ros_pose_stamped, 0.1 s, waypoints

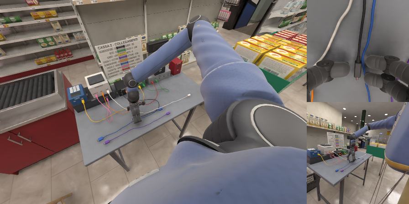R 594 -217 14, 1 8 -100, -98 19 0, 22, tips 0 -23 159, 15 21 160, -15 21 160. Base. Head -36 50. Camera 120 -52 785, 52 -38 -77, -59 -81 0
pose: {position: {x: 0.5938, y: -0.2169, z: 0.0138}, orientation: {x: -0.636, y: 0.771, z: 0.028, w: 0.031}}
gripper: {position: 0.0219}
thumb: {thumb_x: 0.0000, thumb_y: -0.0234, thumb_z: 0.1590}
index: {index_x: 0.0152, index_y: 0.0211, index_z: 0.1602}
middle: {middle_x: -0.0152, middle_y: 0.0209, middle_z: 0.1604}
base: {forward: 0.0000, left: 0.0000, turn_left: 0.000}
head: {pan: -0.630, tilt: 0.868}

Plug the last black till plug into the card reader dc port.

pose: {position: {x: 0.5952, y: -0.2172, z: 0.0081}, orientation: {x: -0.632, y: 0.774, z: 0.027, w: 0.033}}
gripper: {position: 0.0192}
thumb: {thumb_x: 0.0000, thumb_y: -0.0220, thumb_z: 0.1576}
index: {index_x: 0.0152, index_y: 0.0182, index_z: 0.1593}
middle: {middle_x: -0.0152, middle_y: 0.0187, middle_z: 0.1590}
base: {forward: 0.0001, left: 0.0007, turn_left: 0.000}
head: {pan: -0.619, tilt: 0.867}
